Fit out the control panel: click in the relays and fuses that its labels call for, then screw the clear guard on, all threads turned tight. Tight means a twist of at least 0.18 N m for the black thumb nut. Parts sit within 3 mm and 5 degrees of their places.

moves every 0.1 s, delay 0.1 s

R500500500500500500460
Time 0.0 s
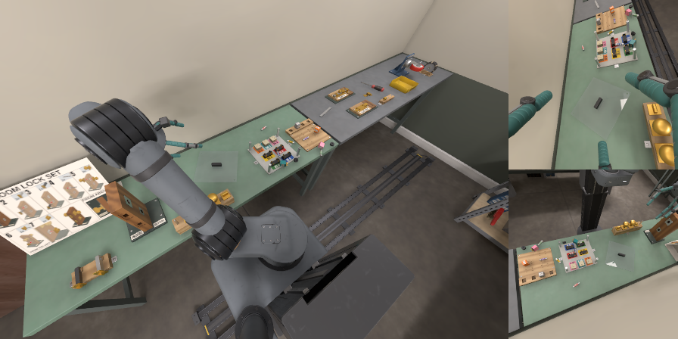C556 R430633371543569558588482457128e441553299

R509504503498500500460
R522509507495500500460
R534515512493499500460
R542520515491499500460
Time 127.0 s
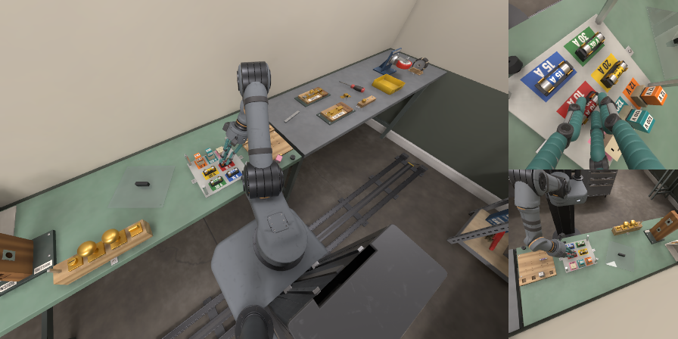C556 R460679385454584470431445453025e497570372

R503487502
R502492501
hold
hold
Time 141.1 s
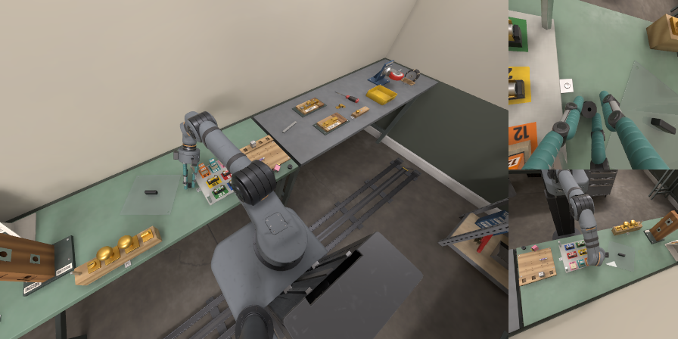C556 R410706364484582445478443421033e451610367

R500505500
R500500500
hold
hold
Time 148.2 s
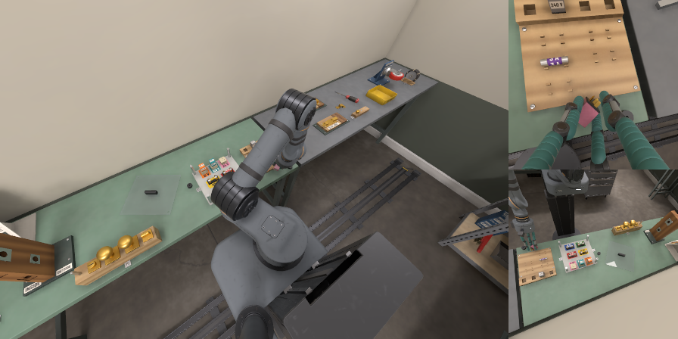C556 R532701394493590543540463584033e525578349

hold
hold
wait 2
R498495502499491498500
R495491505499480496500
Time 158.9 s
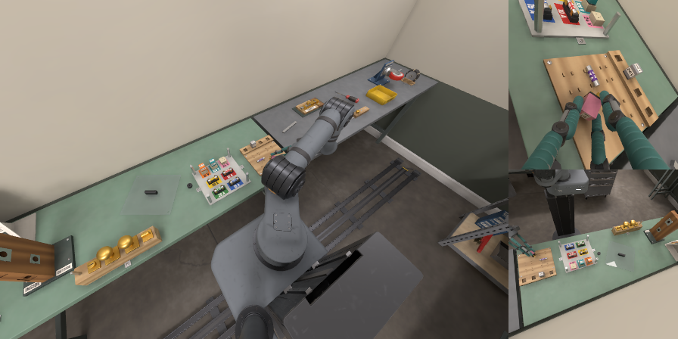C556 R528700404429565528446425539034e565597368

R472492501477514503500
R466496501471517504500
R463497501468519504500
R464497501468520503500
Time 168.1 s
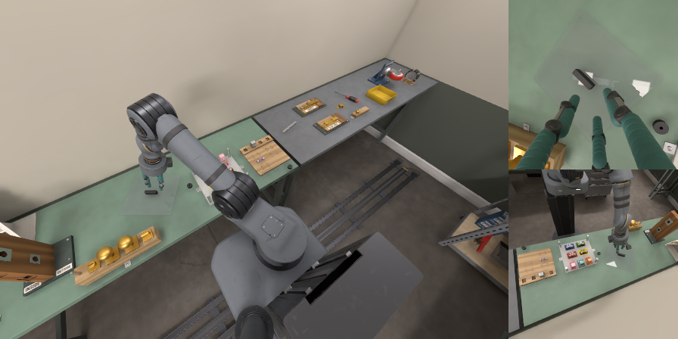C556 R375689354466594496506507600047e434574336

R476517497506495501500
R488510500
hold
R501499501500500500500
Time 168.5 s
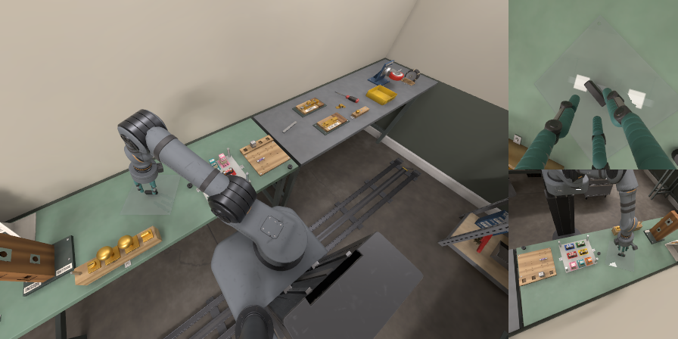C556 R366695352466594500500500600046e426582331

hold
R500500500
R499502501
R496510501
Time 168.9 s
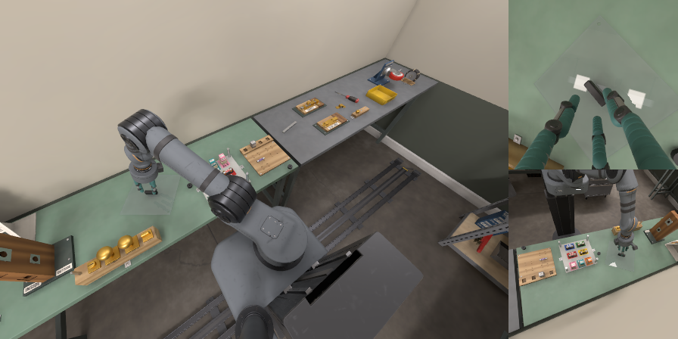C556 R366695352466594500499500600047e426582332

R493519500
R492522500
R493519500
R495514500
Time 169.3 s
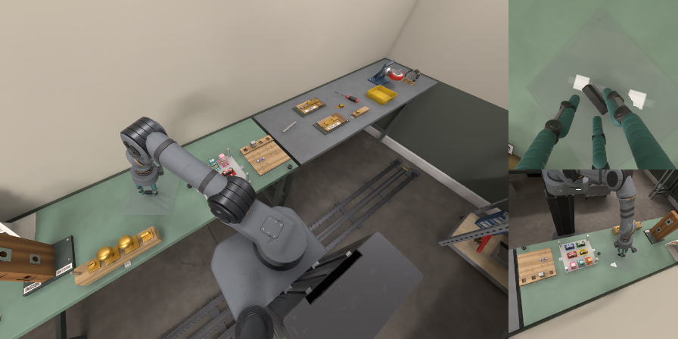C556 R363703352466594500499500600046e423589332

R496510500501500501500
hold
R499503500
hold
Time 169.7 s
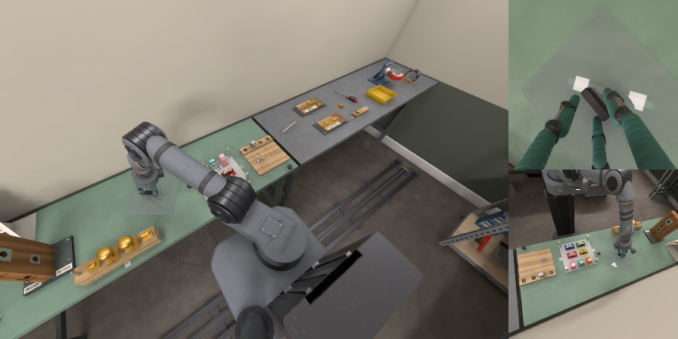C556 R362706353465594500499499600047e421593332

hold
hold
R499503500500500500460
R499503500500500500460
R499502500500500501460
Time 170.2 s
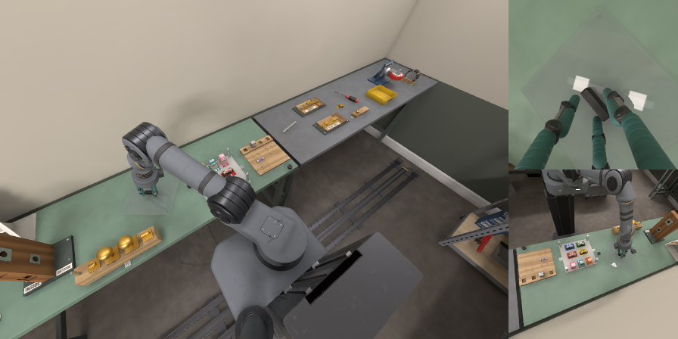C556 R362706353466594500499499600046e421593332

R498502501500500501460
hold
hold
hold
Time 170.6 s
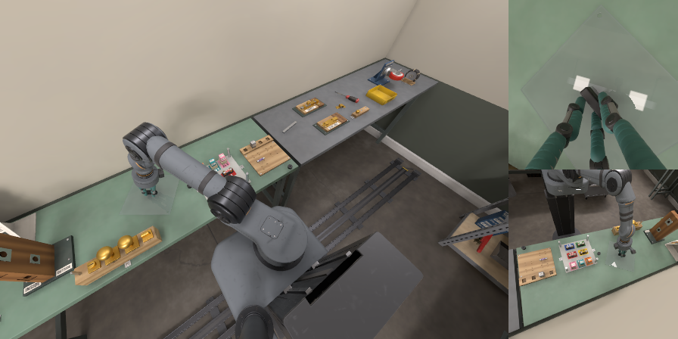C556 R362706353465594500499500600026e421593332

hold
hold
hold
R500497500
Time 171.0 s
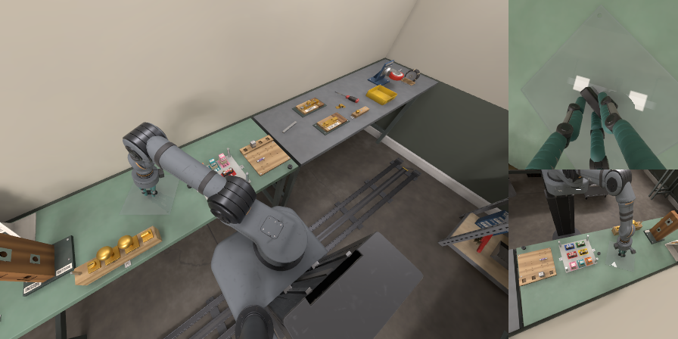C556 R362706353465594500499500600026e421593332

R500495500
R500491500
R500490499
R500492500
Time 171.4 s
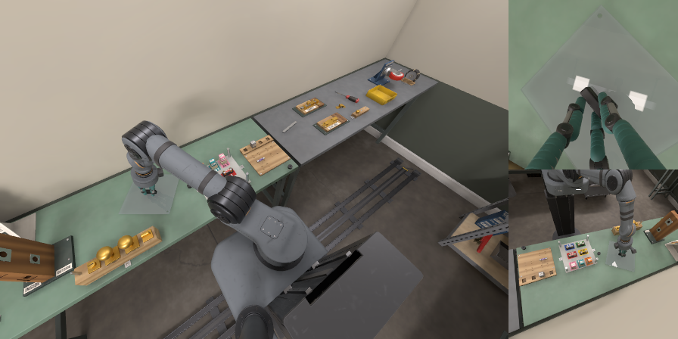C556 R362704352465594500499500600025e422592332

hold
hold
hold
R504486501500499500500
R509472502500498500500
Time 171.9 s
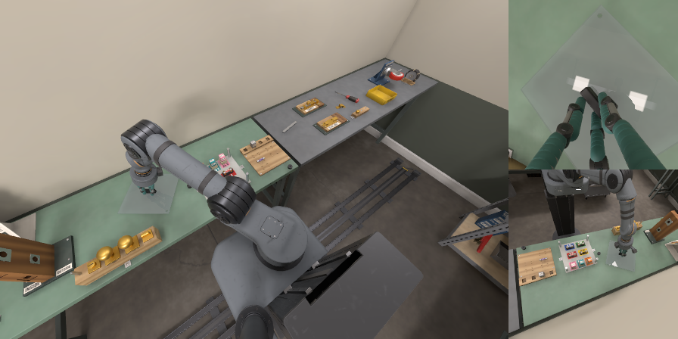C556 R362703352465594500499500600025e422591332

R515462504500497500500
R521458505500497500500
R525457506500496500500
R530461507500494500500
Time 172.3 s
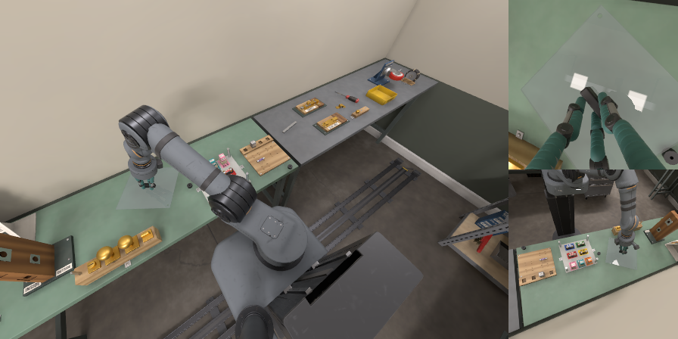C556 R368688354465594499496499600025e429577332

R537469510500493500500
R542477512499492499500
R546485513499491499500
R548492513500491500500e535487518
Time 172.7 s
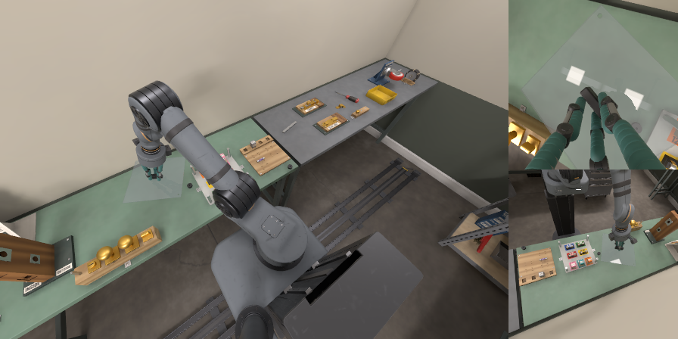C556 R383674358465594496485499599025e442564335

R548496513500491500500
R549498514499491500500
R548500514499491499500
R548500513500491499500
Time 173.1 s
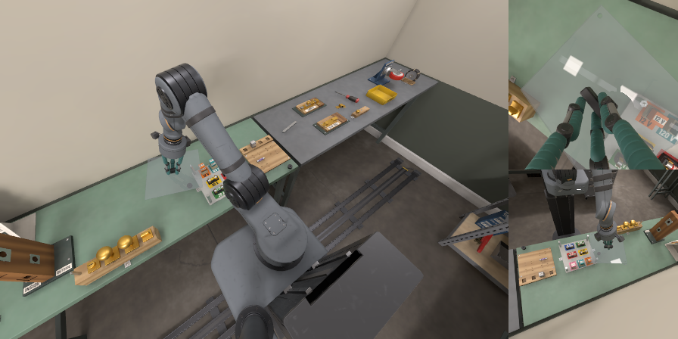C556 R404672364466594491472499596025e457559343

R548500513500491500500
R548501513500492500500
R548503514500492499500
R548504514500491499500
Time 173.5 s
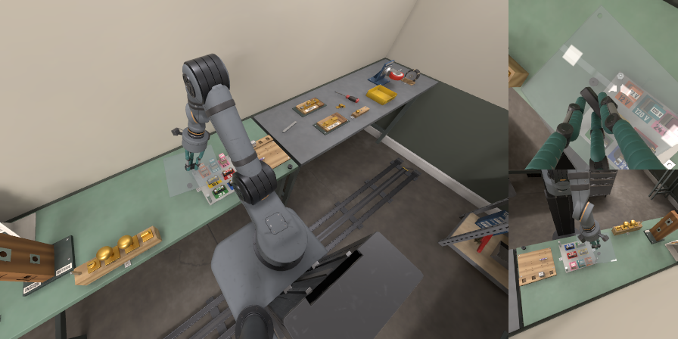C556 R425672370468594487459499591025e470557350

R547509513499491500500
R544513512500492500500
R533516509500494500500
R521516506500496499500
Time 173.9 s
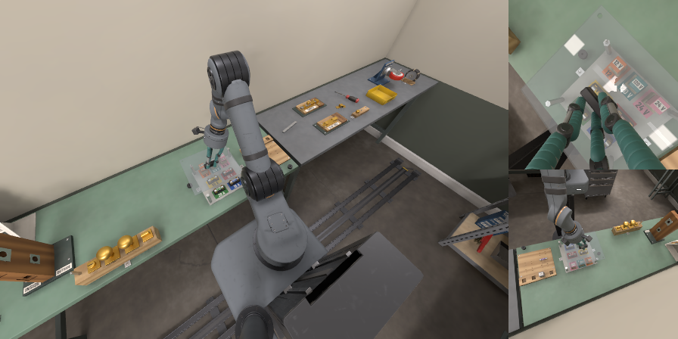C556 R446676376470594482447499585025e482559358

R509510503
hold
hold
hold
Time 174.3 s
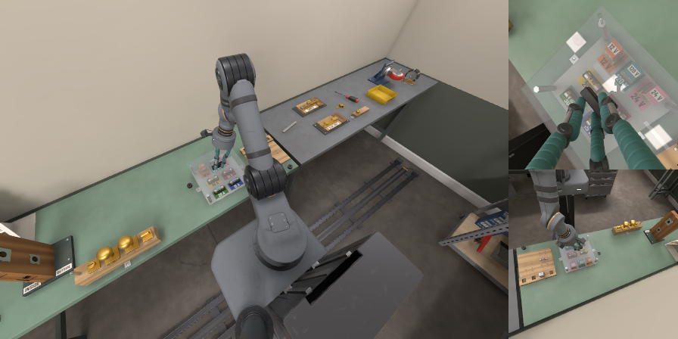C556 R452681378471594481444500583025e485562362

hold
R501501500
R501502500
R501503500
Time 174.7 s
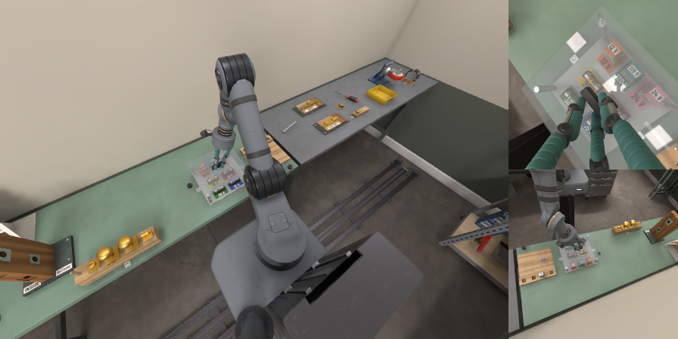C556 R452681377472594481444500583025e484562362

R500504500
R500505500
R500505500
R500505500
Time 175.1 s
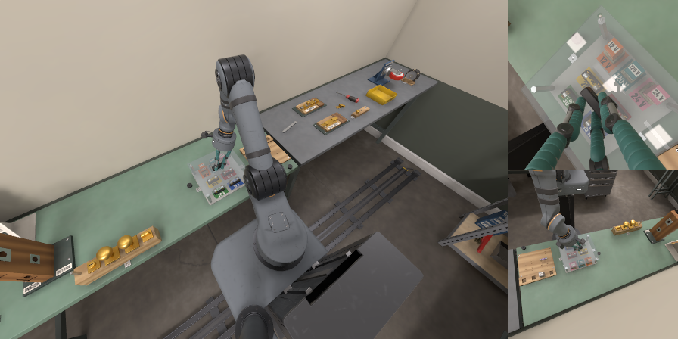C556 R452683378472594481444500583025e484563363

R500505500
R500504500
R501504500
R501504500
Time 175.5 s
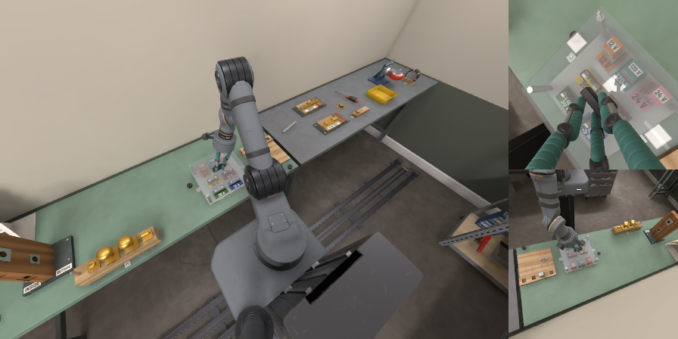C556 R452686378471594481444500583025e483565365

R500499500
hold
hold
hold
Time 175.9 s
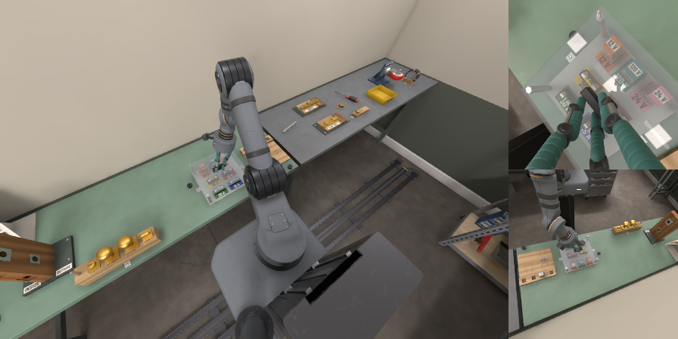C556 R452686378471594481444499583025e483565365

hold
hold
R500500500500500500519
hold
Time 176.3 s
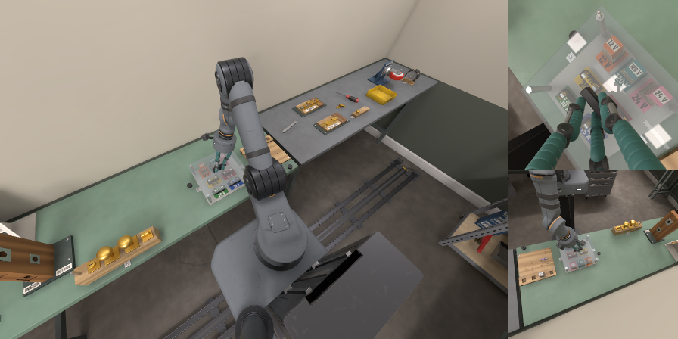C556 R452686378471594481444499583025e483565365

R501500499
hold
hold
hold
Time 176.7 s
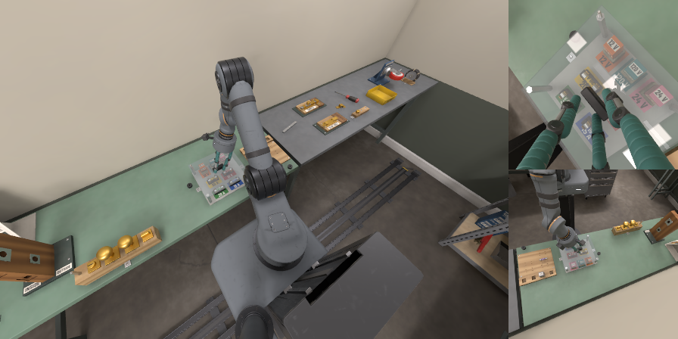C556 R452686378471594481444499583044e483565365

hold
hold
R504488502
R512477504501500500493
R529480506502501498500
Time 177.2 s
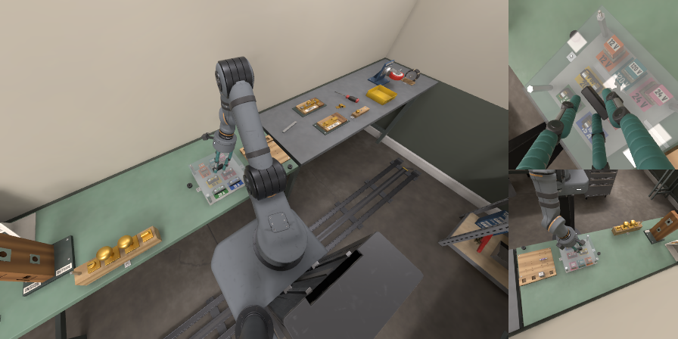C556 R453684378471594481444499583044e484564364

R544491508502502496500
R551500510502502495500
R552504510502502495500
R552506509502502495500
